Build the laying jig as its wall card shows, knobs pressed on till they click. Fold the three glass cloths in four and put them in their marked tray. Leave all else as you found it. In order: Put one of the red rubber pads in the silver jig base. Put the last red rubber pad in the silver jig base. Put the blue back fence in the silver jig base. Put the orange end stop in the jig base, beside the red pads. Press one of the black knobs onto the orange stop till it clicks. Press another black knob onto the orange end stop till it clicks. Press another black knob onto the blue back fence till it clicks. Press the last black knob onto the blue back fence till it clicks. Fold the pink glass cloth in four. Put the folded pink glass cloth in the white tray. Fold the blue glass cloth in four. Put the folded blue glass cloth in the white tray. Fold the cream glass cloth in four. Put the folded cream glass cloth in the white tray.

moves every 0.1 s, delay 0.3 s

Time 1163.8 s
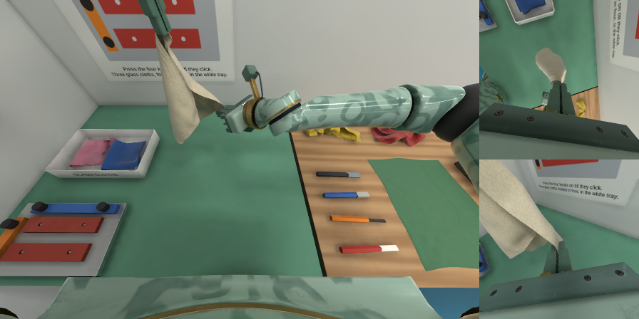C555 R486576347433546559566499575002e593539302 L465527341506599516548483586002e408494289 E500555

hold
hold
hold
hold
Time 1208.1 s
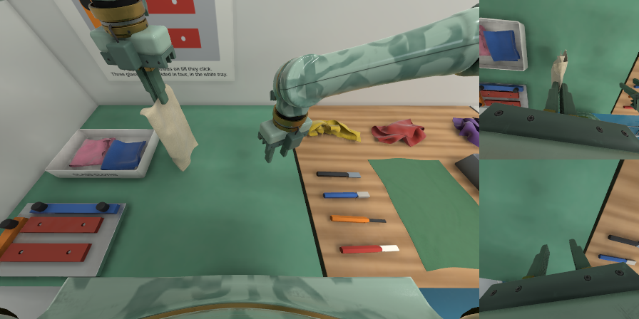C555 R526592318500600500591500542040e591513299 L455555331501600500599499485005e395512291 E500555

L480497505500497501500
L480497505
L481498505500498501500
L480498505500498501500
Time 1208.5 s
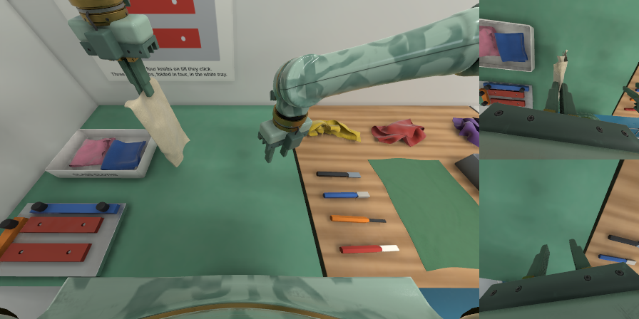C555 R526592318500600500591500542040e591513299 L447553333500600499599500488005e392512288 E500555

L480499505500497501500
L480499505
L480499505501498501500
L481498505501498501500
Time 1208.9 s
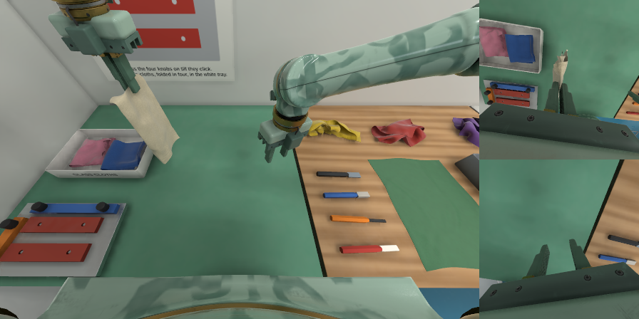C555 R526592318500600500591500542040e591513299 L439552336499600499600501491005e389512286 E500555

L481498505500497501500
L480498505
L480499506500498501500e495506497
L480499505501498501500
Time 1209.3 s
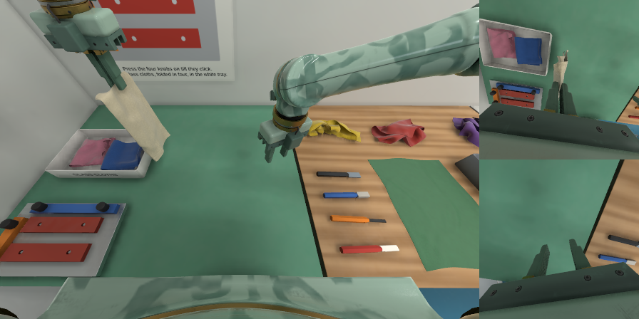C555 R526592318500600500591500542040e591513299 L430552338498600500600502495005e386513284 E500555

L480500504500498501500
L480501502500498501500
L480503502
L480504501500500502500
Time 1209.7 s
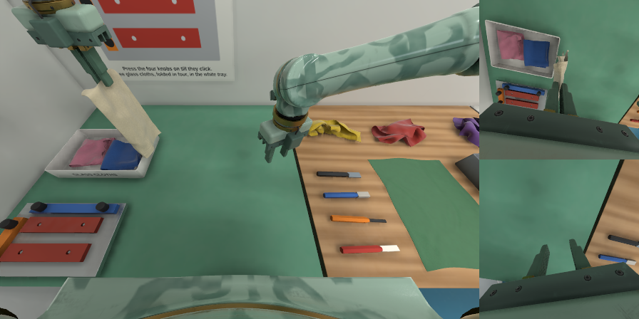C555 R526592318500600500591500542040e591513299 L421551341497600500600503498005e384514282 E500555

L480504500
L481505500501500502500
L481506500
L484509499500500502500
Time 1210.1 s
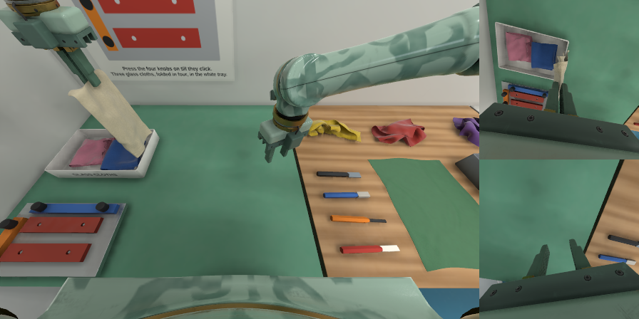C555 R526592318500600500591500542040e591513299 L413552342496600499600504500005e382516280 E500555

L488512499500500502500
L493512499500500502500
L496509500
L499505500
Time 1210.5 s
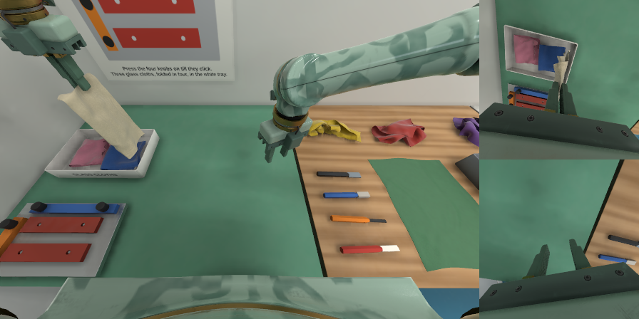C555 R526592318500600500591500542040e591513299 L405555342494600500600506500005e379518278 E500555

hold
hold
hold
hold
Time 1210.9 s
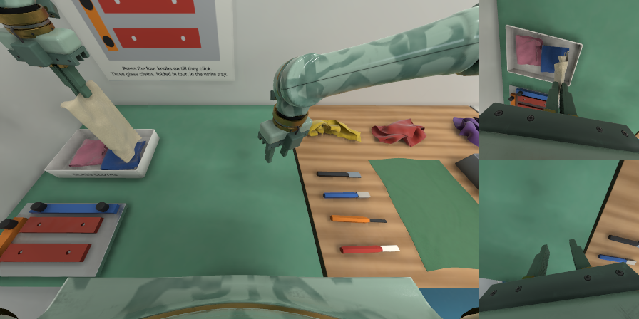C555 R526592318500600500591500542040e591513299 L403559342492600500600508499005e378521278 E500555

hold
hold
hold
hold
